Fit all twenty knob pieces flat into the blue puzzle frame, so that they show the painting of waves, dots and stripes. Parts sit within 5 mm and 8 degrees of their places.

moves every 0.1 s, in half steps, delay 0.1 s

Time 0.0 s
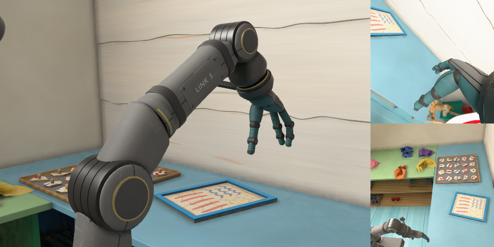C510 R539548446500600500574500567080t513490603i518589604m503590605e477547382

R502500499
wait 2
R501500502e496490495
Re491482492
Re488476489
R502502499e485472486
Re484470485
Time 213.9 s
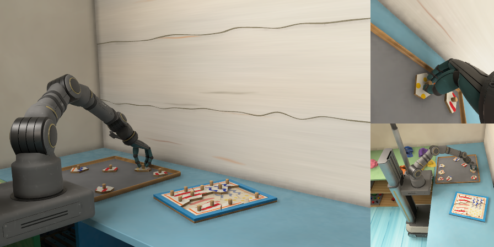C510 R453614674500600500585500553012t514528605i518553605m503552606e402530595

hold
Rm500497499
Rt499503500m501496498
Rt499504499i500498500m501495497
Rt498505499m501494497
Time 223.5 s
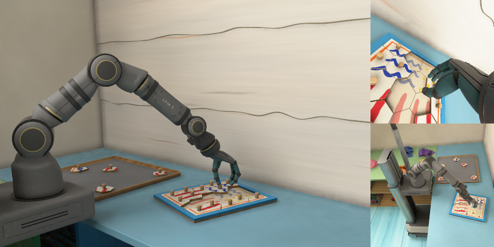C510 R524605583495600503595504531027t512520604i518559605m503559605e443510547

R358496596495432507500
R358498596495432507500
R356498594497432503500
R356500594498432501500
R355500595500432500500
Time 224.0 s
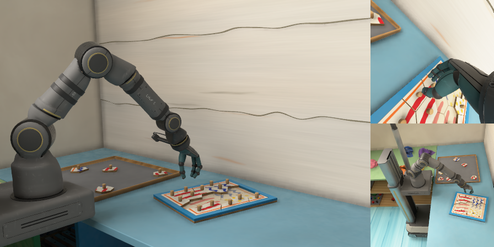C510 R494605604492600496569508572027t512520604i518559605m503559605e438505544

R355500595500432500500
R356500594502432499500e507508508
R356500594503432500500e512516516
R356500594504432499500e515520524
R356502594506434500500
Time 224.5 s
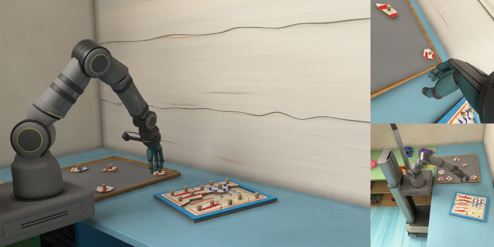C510 R464605624496600493526508596027t512520604i518559605m503559605e438506547

R358502593506434500500
R358502593506434500500
R357500591506432500500
R357500591506434500500
R358500590506434500500
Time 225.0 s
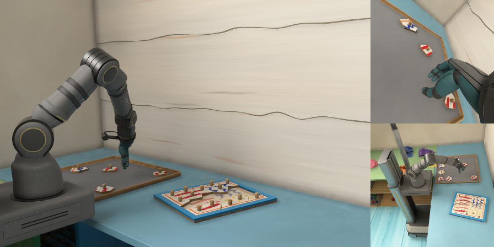C510 R437605643499600495482505598027t512520604i518559605m503559605e441512556

R359502591504434502500
R359502591505434503500
R361502590505434503500
R368502584504438502500
R380506576504444502500
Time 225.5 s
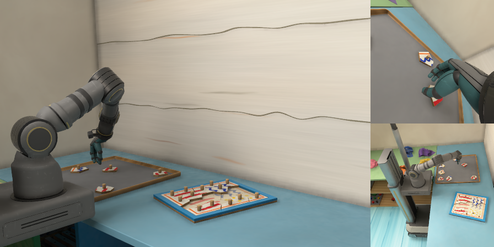C510 R404606666500600498433501575027t512520604i518559605m503559605e438531580

R402512562503454500500
R426516546503466500500
R454514530501478502500
R476510515
hold
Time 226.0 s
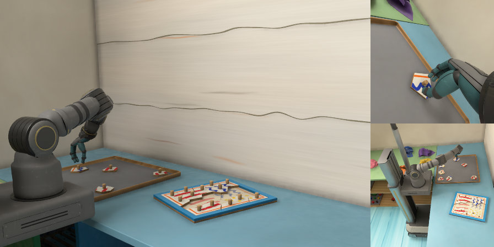C510 R387609677500600499415500553027t512520604i518559605m503559605e426544592

R498500501
R500498500502500499500
hold
hold
hold
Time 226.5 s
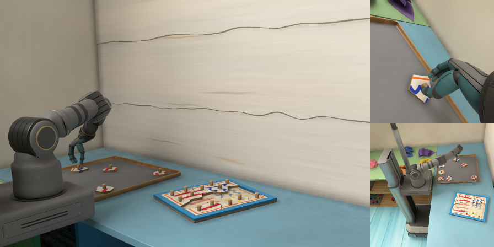C510 R386609678500600500415500552027t512520604i518559605m503559605e426544592

hold
hold
hold
R503496497
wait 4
R502508499
R502518499
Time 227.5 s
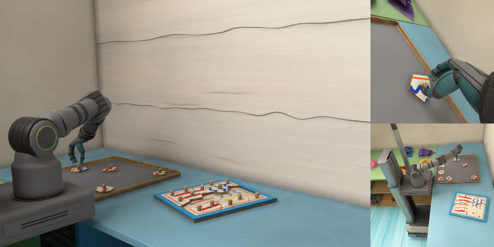C510 R386609678500600500415500552027t512520604i518559605m503559605e426544592

R502526499
R502524499
R502516499
hold
hold
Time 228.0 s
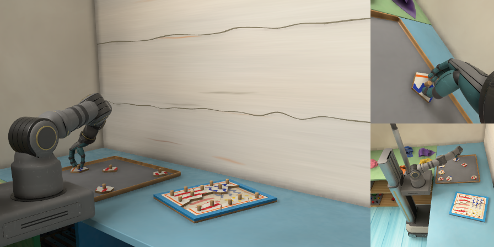C510 R386613678500600500415500552027t512520604i518559605m503559605e426546593

hold
Rt501505500i500494500m500494500
Rt501511501m500493501
Ri500493501m500492501
Ri500493500m500493499
Ri500494500m500495499
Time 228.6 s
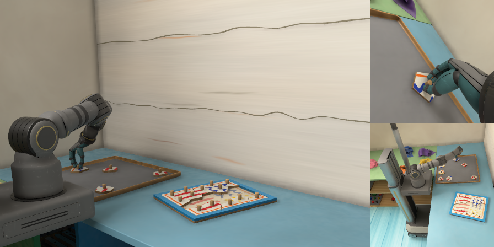C510 R386614678500600500415500552011t513528605i518553606m503552606e426546593

hold
Rt500502499m500497500
Rt500503498m501496499
Rt500504498i500498499m501495499
Rt499505497i500497499m501495498
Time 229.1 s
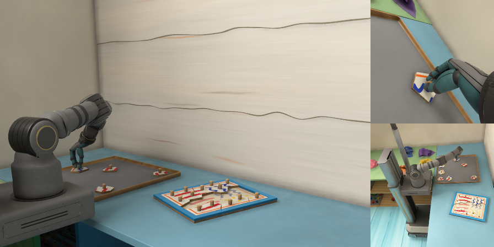C510 R386614678500600500415500552006t514529605i518549606m503548606e426546593

Rt499506498
Rt499508498i500497499m500496497
hold
hold
hold
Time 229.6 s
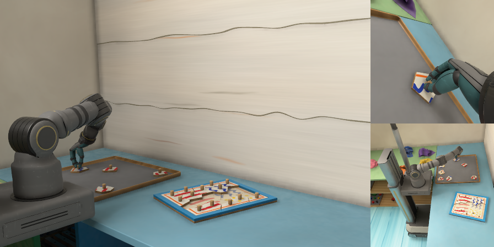C510 R386614678500600500415500552005t514530604i518547605m504548605e426546593

hold
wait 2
R502490499
R502478499
R502464499
R502454499
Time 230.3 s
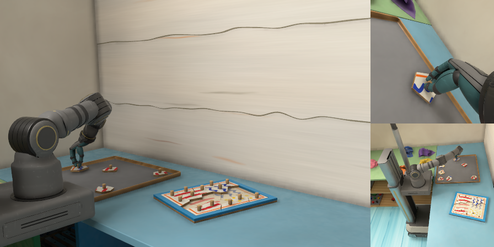C510 R386611678500600500415500552004t514530604i518547605m504548605e426545592

R502456499
R502462499
R500476497
hold
hold
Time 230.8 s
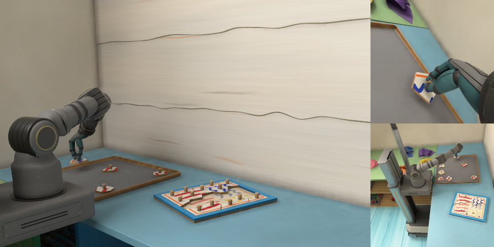C510 R386604678500600500415500552004t514530604i518547605m504548605e426541592

R502498499
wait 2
R509498495500504500500
R522498489500510500500
R553498475500524500500
R583498459499540498500
